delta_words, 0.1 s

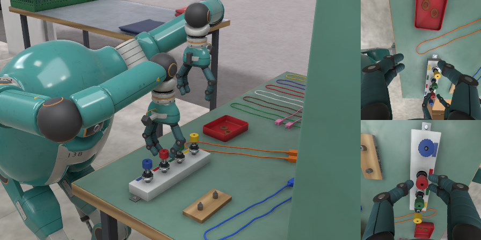R -41 607 1100, 1 100 0, -85 1 52, 29, tips 0 -24 145, 12 23 146, -12 23 147. L 49 529 1324, 0 100 0, 76 -1 -64, 69, tips 0 44 145, 12 -43 147, -12 -42 147. Base. Camera 704, 0 42 91, 100 0 0

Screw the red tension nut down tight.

R away 1 ccw 27 close 8t500504500i500496500m500495500 L right 0 open 1t500500500i500500500m500500500 B500500500
